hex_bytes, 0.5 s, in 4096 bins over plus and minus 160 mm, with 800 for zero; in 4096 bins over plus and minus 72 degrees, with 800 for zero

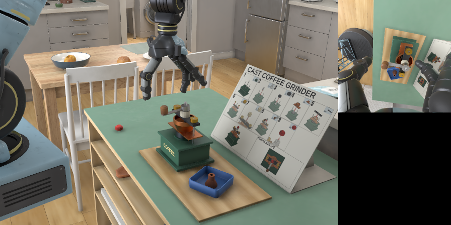R -7 415 1157, -1 100 -4, 83 3 55, 114, tips 0 -72 176, 30 125 157, 0 65 178, -30 125 157. Camera 1445, 0 39 92, 100 0 0

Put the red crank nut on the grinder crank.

ABD7B899C7EB8076DD7A080087C80180080080080071A7FF800800800
